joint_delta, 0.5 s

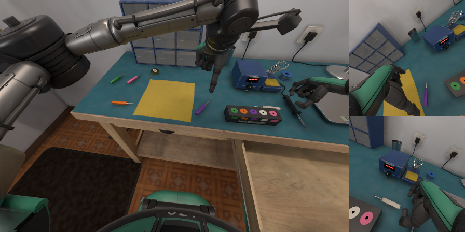R joints 20 46 19 100 63 -85 8, 511 -423 943, 3 33 -94, 100 -7 0, 20, tips 17 22 106, 17 71 107, 6 44 74, -10 40 66, -22 39 60. L joints 103 13 -80 99 59 -96 81, 491 -79 1044, 0 0 -100, -100 0 0, 72, tips 15 12 123, 15 -106 124, 6 -44 74, -10 -40 66, -21 -39 60. Torso joints 230. Base. Head 5 44. Camera 141 7 1274, 61 6 -79, 9 -100 -1

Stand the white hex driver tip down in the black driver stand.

R492495502501492508506491t501505499i500495499m500500499r500500499l500499500 Lt500500500i500500500m500500500r500500500l500500500
